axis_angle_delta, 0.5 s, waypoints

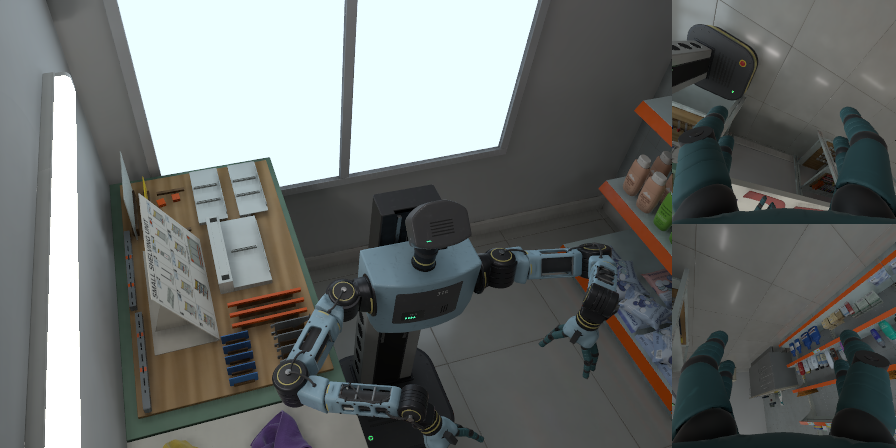R 524 -57 122, 40 50 -77, -59 78 21, 112, tips 19 -66 131, 19 66 131, -19 66 131, -19 -66 131. L 358 314 184, 7 -12 -99, 87 49 0, 112, tips 19 66 131, 19 -66 131, -19 -66 131, -19 66 131. Base. Camera 1028 -541 1611, -66 19 -73, 26 97 2

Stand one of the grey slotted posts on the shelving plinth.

right position: -8.6 -5.6 -6.7; rotation: -0.74 0.28 0.62 41.9; thumb: 0.0 0.0 0.0; index: 0.0 0.0 0.0; middle: 0.0 0.0 0.0; ring: 0.0 0.0 0.0
left position: 0.0 0.0 0.0; thumb: 0.0 0.0 0.0; ring: 0.0 0.0 0.0
base: 0.0 0.0 0.0
